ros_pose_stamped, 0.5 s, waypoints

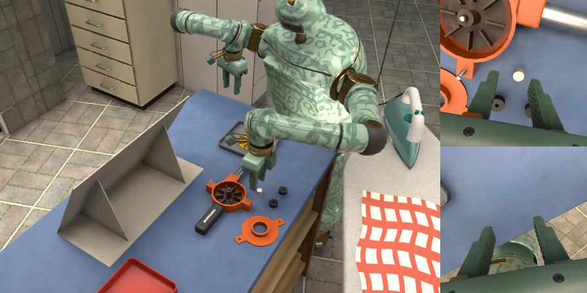R 402 -105 913, 1 0 -100, 3 -100 0, 48. L 615 280 875, 0 1 -100, -94 -34 -1, 37. Base. Camera 1200 868 1722, -46 -60 -66, -79 61 0
right_pose: {position: {x: 0.4017, y: -0.1052, z: 0.9130}, orientation: {x: -1.000, y: -0.014, z: -0.006, w: 0.001}}
right_gripper: {position: 0.0476}
left_pose: {position: {x: 0.6147, y: 0.2803, z: 0.8749}, orientation: {x: -0.817, y: 0.576, z: 0.000, w: 0.004}}
left_gripper: {position: 0.0370}
base: {forward: 0.0000, left: 0.0000, turn_left: 0.000}

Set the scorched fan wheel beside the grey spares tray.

right_pose: {position: {x: 0.4023, y: -0.1054, z: 0.9125}, orientation: {x: -1.000, y: -0.014, z: -0.006, w: 0.001}}
left_pose: {position: {x: 0.6904, y: 0.2496, z: 0.9010}, orientation: {x: -0.817, y: 0.576, z: 0.001, w: 0.004}}
left_gripper: {position: 0.0417}
base: {forward: 0.0000, left: 0.0002, turn_left: 0.000}
